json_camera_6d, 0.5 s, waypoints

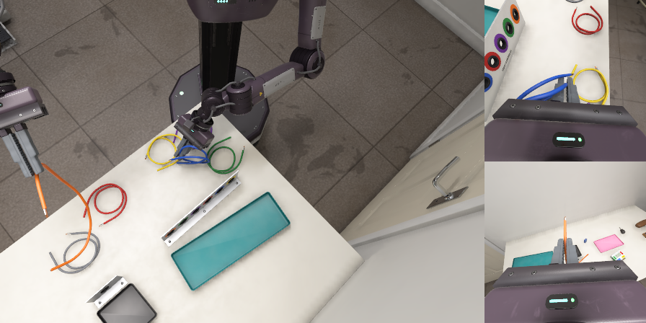R -345 11 600, 35 92 20, -89 39 -23, 5. L -194 -20 1133, -54 72 45, -74 -65 16, 5. Camera 1136, 9 -33 -94
{"right": {"position": [-0.345, 0.011, 0.600], "rotation": [0.291, 0.096, -0.952, -0.892, 0.387, -0.234], "gripper": 0.005}, "left": {"position": [-0.194, -0.020, 1.133], "rotation": [-0.408, 0.246, -0.879, -0.740, -0.653, 0.161], "gripper": 0.005}}

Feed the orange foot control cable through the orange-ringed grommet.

{"right": {"position": [-0.308, -0.006, 0.679], "rotation": [0.416, 0.133, -0.899, -0.785, 0.551, -0.282], "gripper": 0.000}, "left": {"position": [-0.193, -0.020, 1.133], "rotation": [-0.408, 0.246, -0.879, -0.740, -0.653, 0.161], "gripper": 0.000}}
